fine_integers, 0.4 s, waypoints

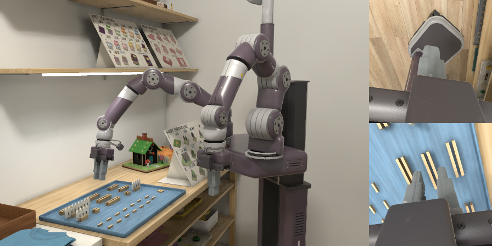R 570 -258 112, 16 14 -98, 58 -82 -2, 21. L 300 300 193, 0 0 -100, 48 -88 0, 0. Base. Camera 744 1283 550, -33 -93 -14, -94 34 -1
57010,-25833,11162,-29026,-9198,-3049,2125,30013,29986,19321,30400,7821,22,0,0,0,0

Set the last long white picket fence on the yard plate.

64334,-17333,9929,-27861,-11652,-3649,2125,30019,30004,19307,30394,7820,33,0,4,3,-1
